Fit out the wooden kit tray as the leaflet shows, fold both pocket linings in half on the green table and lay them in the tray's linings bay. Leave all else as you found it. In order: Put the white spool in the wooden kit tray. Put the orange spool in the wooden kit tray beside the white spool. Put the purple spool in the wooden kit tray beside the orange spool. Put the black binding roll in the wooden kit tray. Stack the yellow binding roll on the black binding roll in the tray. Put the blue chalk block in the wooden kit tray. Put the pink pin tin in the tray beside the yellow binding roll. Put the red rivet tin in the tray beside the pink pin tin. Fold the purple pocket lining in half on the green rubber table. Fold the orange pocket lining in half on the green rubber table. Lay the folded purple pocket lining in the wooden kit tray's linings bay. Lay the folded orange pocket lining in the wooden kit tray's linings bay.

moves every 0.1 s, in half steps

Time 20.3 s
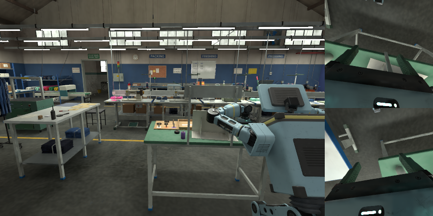C512 R753630579499600500400499503110e827586559 L668629581500600500400500503110e594586565

hold
B498501503
B494503509
B489506518
B483510528
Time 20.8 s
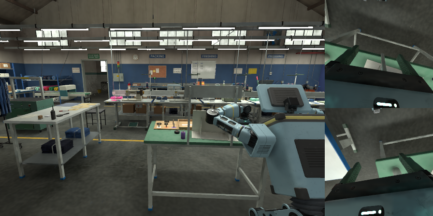C512 R748631577499600500400499500110e823586560 L662629576500600499400500499110e591586559

B476513538
B471516546
B466518554
B462519561
B459520566
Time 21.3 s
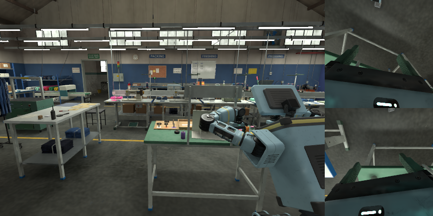C512 R719630565499600500402499480110e798586563 L635629547500600499402500479110e570586520

B455522571
B452524576
B450525579
B449525581
B449525581
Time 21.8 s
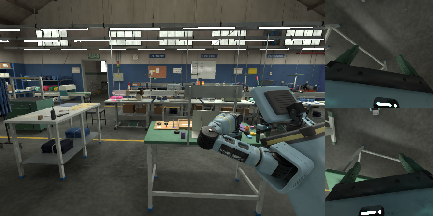C512 R682630537500600500412500453110e759586558 L607629496500600500412500452110e552586452

B449525580
B450524579
B451524577
B454523573
B457521569
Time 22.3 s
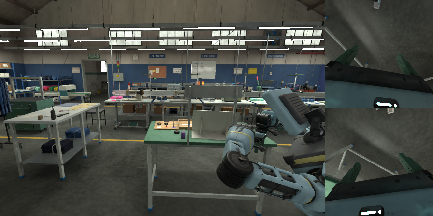C512 R655630500500600500429500429110e723586542 L595629439500600500430500429110e556586380

B461519563
B465518556
B470516548
B475514540
B480511532
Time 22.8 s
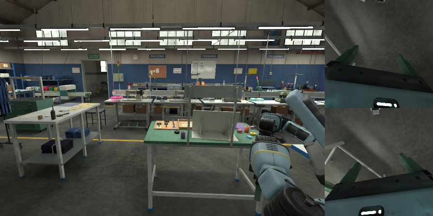C512 R644630473500600500444500417110e701586526 L597629401500600500444500417110e570586333

B486508523
B492504514
hold
hold
hold
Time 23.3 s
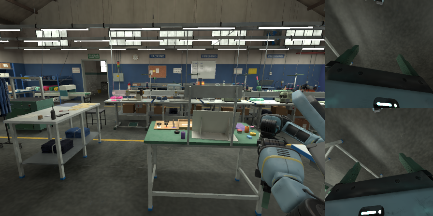C512 R643630468500600500447499415110e696586522 L598629395500600500447500415110e575586323

hold
hold
R500498500 L500498500
R500490500e492514503 L500490500e496508504
R500476500e486520503 L500476500e495508509
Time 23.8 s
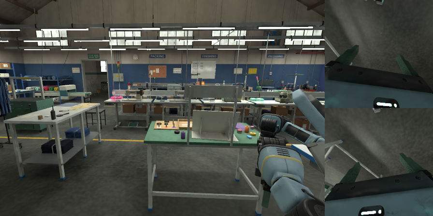C512 R643629468499600500447499415110e696587522 L598627395500600500447500415110e574587324

R500464500e486512500 L500464500e495498511
R501454499e486500497 L500454500e497488509
R501446499501500501500e486490495 L501446501501500501500e499480510
R500450500e489484495 L501450501e500476508
R500454500e493478493 L500452500e502472507
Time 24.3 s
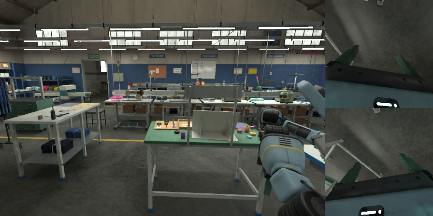C512 R643615468499600500446500416110e692586521 L598613395500600500447500415110e574583326

R500454500e494476494 L499454499e502470504
R500456500e496474493 L500456500e503470503
R500456500e497474494 L500456500e504468504
R500462500e497476494 L500464500e506474503
R500464500e498478493 L501466499e503474503
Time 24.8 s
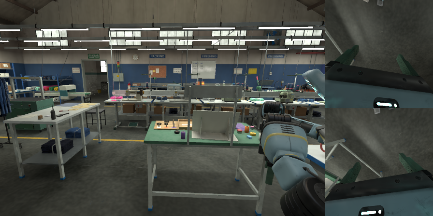C512 R643603468499600500446500416110e691580519 L598602395500600500447500415110e575575327

R499462499e498476493 L500460500e506472503
R500464500e500478492 L500462500e506474503
R500474500499500499500e503484491 L500474500e507480501
R500488500e501496493 L499488501499500499500e506492503
R500500500e498506496 L499500501e502506504
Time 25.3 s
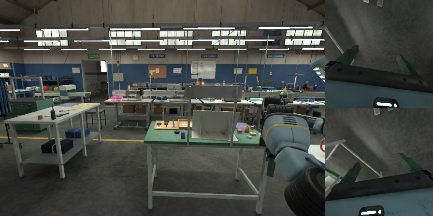C512 R643597468499600500446499416110e691575517 L598595395500600500447500415110e576569328

hold
hold
hold
hold
hold
R500500497499500499500
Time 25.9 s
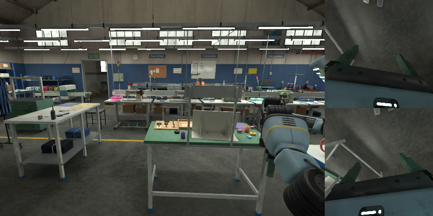C512 R643597468499600500446499416110e691576517 L598595395500600500447500415110e576570328

R501500493496500499500
R503502486491502497500e504496501
R504502479487502499500e504498501
R504502473483504498500e504500501
R506502467480506495500e506500503
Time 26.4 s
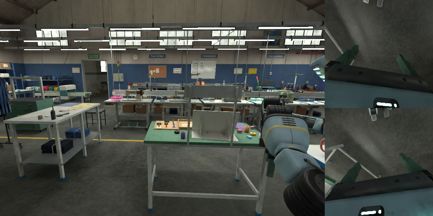C512 R643598464501600490445493417110e692576517 L598595395500600500447500415110e576570328

R506498462476508493500e506498503
R507498455472508492500e507500504
R510494449469510489500e507500504
R511488445466514489500e510500504
R511482442463518487500e510502504
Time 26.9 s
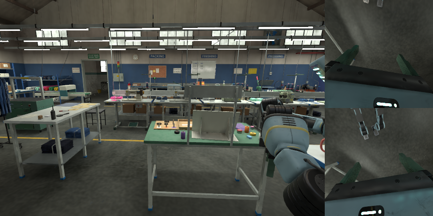C512 R646596451507593464436476427110e693576518 L598595395500600500447500415110e576570328

R511476439459520483500e514500505
R508468436454522478500e514500505
R504458438453524477500e514500505
R500450442451528473500e516502507
R494438445448532467500e514500505
